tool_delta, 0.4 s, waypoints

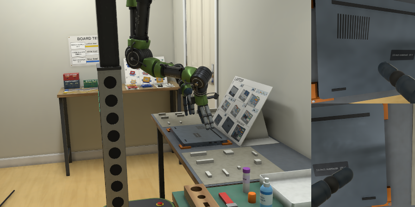R 212 427 1563, 15 99 -1, 16 -3 -99, 79, tips 0 -20 138, 12 76 146, -12 76 146. L 171 418 1753, 18 95 -26, 14 -28 -95, 86, tips 0 27 144, 12 -76 146, -12 -76 146. Base. Camera 1327, -1 20 98, 100 4 0

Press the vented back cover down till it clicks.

R516545463480516499537t500462508i500498501m500499501 L508485442483516501529t500530501i500501501m500502500 B500500500
